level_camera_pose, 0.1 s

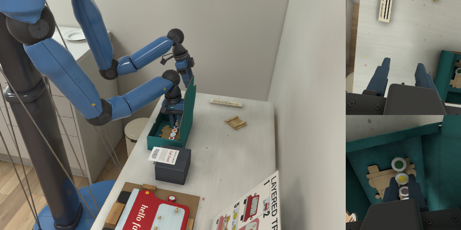R 16 806 1044, 11 99 -4, 96 -12 -25, 20. L 77 710 1249, 30 95 -8, -26 0 -97, 48. Base. Camera 853, 0 59 81, 100 0 0
R504701511511599496596488475020 L519678562530595492474500403048 B500500500

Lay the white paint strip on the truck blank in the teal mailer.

R504705511511599497596488475031
